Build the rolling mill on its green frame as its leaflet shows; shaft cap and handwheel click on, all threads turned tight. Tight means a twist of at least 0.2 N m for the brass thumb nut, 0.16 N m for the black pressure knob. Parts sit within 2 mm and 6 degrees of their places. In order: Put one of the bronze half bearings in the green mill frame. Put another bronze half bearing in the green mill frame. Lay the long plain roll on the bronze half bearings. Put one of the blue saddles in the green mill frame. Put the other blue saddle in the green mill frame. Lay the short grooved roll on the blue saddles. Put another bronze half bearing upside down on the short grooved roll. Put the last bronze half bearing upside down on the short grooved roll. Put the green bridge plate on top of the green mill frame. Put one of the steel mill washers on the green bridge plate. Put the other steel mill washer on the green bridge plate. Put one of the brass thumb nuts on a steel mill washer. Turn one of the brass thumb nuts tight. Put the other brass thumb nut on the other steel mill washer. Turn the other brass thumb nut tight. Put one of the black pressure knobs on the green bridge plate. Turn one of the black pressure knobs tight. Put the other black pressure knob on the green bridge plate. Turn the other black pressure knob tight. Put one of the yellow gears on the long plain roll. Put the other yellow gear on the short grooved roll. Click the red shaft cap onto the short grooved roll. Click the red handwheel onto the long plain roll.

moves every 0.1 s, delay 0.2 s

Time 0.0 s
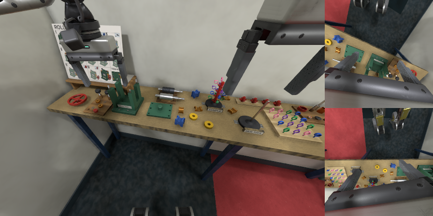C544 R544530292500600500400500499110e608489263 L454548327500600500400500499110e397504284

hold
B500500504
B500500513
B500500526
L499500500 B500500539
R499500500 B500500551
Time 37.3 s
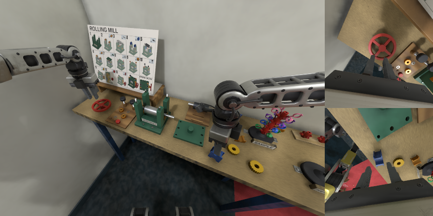C544 R551595296519597484562501578044e607522285 L408591363500600500600500500024e400523292

hold
R500500500
hold
hold
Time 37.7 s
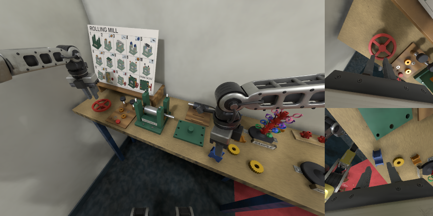C544 R552595295520597484562500578044e607523285 L408591363500600500600500500024e400523292

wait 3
R500501501
hold
R500500500
hold
R500501500
R500508500
R500517500
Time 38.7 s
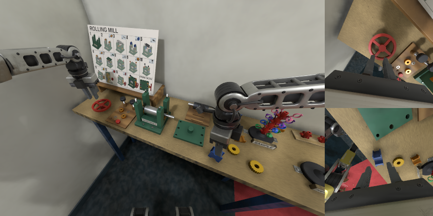C544 R552596295520597484562500578044e607523285 L408591363500600500600500500024e400523292

R500522500
R500522500
R500517501
R500511500
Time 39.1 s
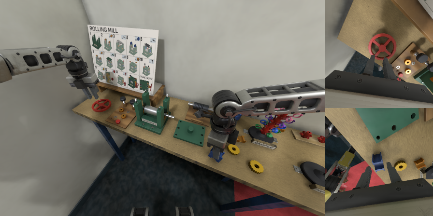C544 R552603295520597484562500578044e607526286 L408591363500600500600500500024e400523292

R500505500
R500502500500500500476
hold
hold
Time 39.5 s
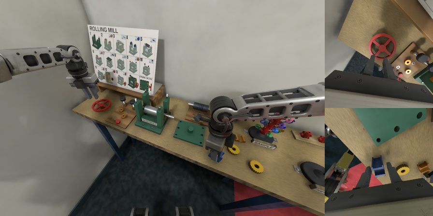C544 R552607295520597484562500578044e606528287 L408591363500600500600500500024e400523292

hold
R499498501500499500500
R495490504500496501500
R489480509500490502490
R477473519501477504500e483483513
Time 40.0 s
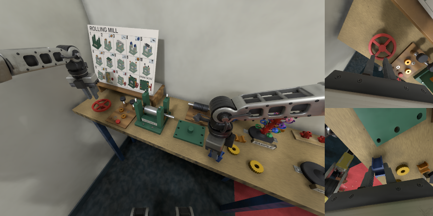C544 R551606296521597484561500579028e606528287 L408591363500600500600500500024e400523292

R466468529501465506500e475479518
R459465535501459506500
R457464536502456504500
R456464537502455503500
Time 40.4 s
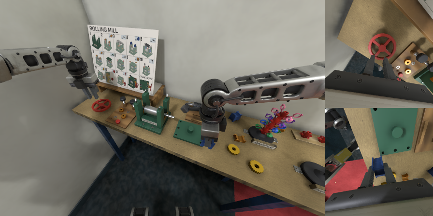C544 R541594305519598492527502596028e599522292 L408591363500600500600500500024e400523292

R456464537503455502500
R456464537503455500500
R457464536504455498500
R459466534504458497500
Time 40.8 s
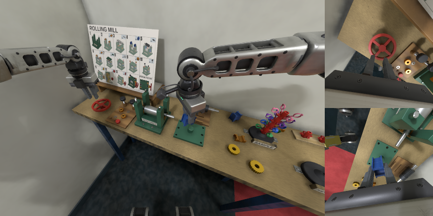C544 R522579321515599507462499593028e585515299 L408590363500600500600500500024e400523292

R464469531504462497500e467486505
R471477525503469497500e473489503
R478486519503477497500
R487502512502486498500
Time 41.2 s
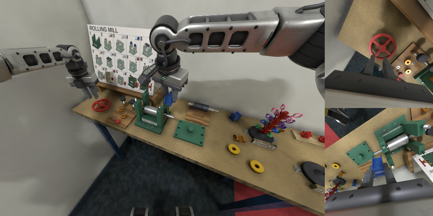C544 R505566335511597520417498556028e570510303 L408591363500600500600500500024e400523292

R494516506501493499500
R498519501
R499513500
R500507500
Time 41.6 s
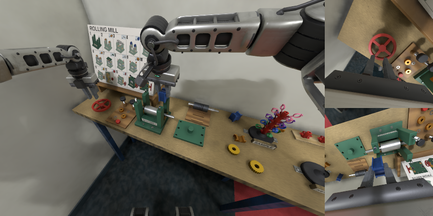C544 R500568339510597524408500540028e563510304 L408591363500600500600500500024e400523292

hold
hold
hold
hold
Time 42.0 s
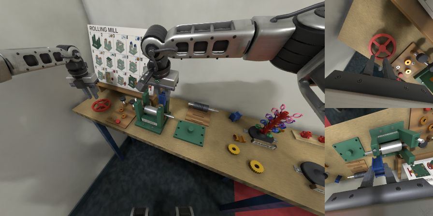C544 R500571339510597524408500540028e563512305 L408591363500600500600500500024e400523292

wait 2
R500503499
R499507499
R499508499
R500506499
R500503500
hold
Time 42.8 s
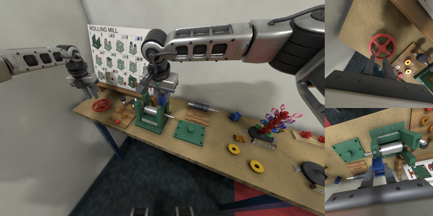C544 R500573339510597524408500540028e563513305 L408591363500600500600500500024e400523292

hold
R500499499500499500500
hold
hold
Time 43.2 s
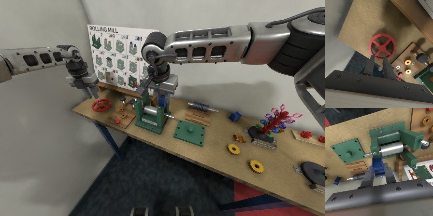C544 R500574339510597524408500540028e563514305 L408591363500600500600500500024e400523292

R500511500
R500524500
R500532500
R500531499
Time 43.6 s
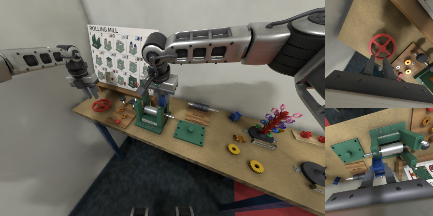C544 R500576339510597524408500539028e563515305 L408591363500600500600500500024e400523293

R500523499
R500514499
R500507500
R500503500500500500510
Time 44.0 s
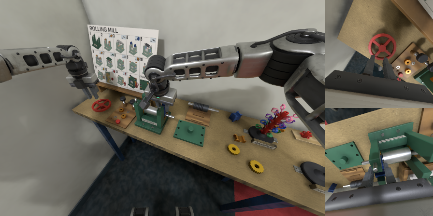C544 R500588339510597524408500539028e563521306 L408591363500600500600500500024e400523292

R500500500500500500509
hold
hold
R500498500
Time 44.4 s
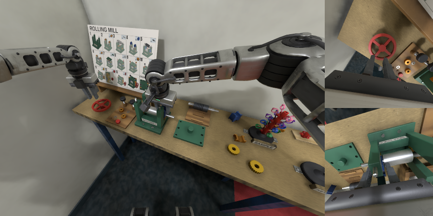C544 R500590339510597524408500539037e562522307 L408591363500600500600500500024e400523292

R500488500
R500475500
R500464500
R502462500500501500507
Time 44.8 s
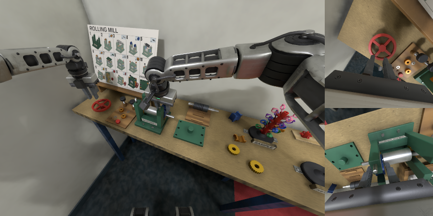C544 R500587339510597524408500539037e563521306 L408591363500600500600500500024e400523292

R509472501499503500500
R519486501499505500500
R536500502499509500500
R551509504499513500500
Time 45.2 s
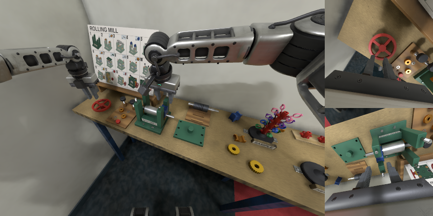C544 R503574339510597523409500542044e565514305 L408591363500600500600500500024e400523293

R560515504499515500500e545505487
R563517504500516501500e545506484
R564516504500516500500e544507481
R564516504499516500500e540509480
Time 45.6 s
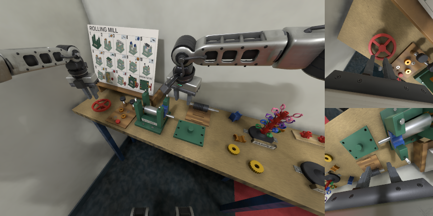C544 R524578340514597520419500558044e579515301 L408591363500600500600500500024e400523292

R564516505499517500500e536510479
R564517505500517499500e533510478
R564517504500516499500e530510477
R563516504500516499500e526510478
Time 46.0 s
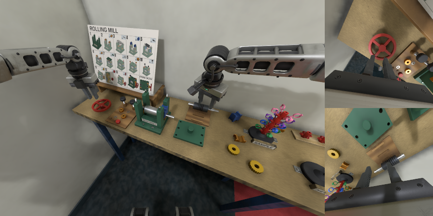C544 R552585342518597515435500576044e597519293 L408591363500600500600500500024e400523292

R562515504500516499500e522508479
R559514504501515499500
R550512503501513499500
R540510502501510499500
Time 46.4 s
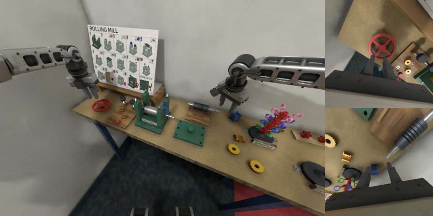C544 R579591344522597510455500589044e609523283 L408591363500600500600500500024e400523292

R527506502500507499500
R515503501500504499500
R506502501
R503501500
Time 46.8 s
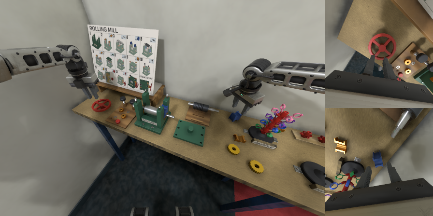C544 R594595345524597508468500595044e613525278 L408590363500600500600500500024e400523292

hold
hold
hold
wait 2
R500509501
